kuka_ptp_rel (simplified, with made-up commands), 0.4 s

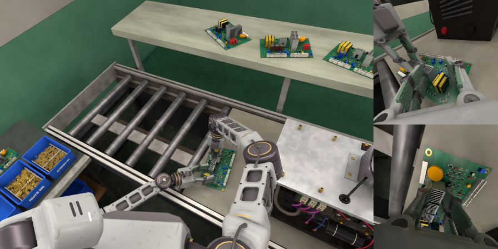R joints 71 23 -107 50 -77 70 41, 628 -212 846, -23 8 -97, -30 -96 -1, 25. L joints 16 11 -53 75 -93 19 -72, 524 -168 855, 39 -85 -35, -91 -42 0, 53. Torso joints 514. Camera -10 -245 1932, 61 15 -78, 8 -99 -12

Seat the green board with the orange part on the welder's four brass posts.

R: GRIP(1.2)
L: PTP_REL {A1 0.04, A2 -0.08, A3 -0.29, A4 0.05, A5 -0.56, A6 -0.23, A7 0.65}
L: GRIP(13.1)
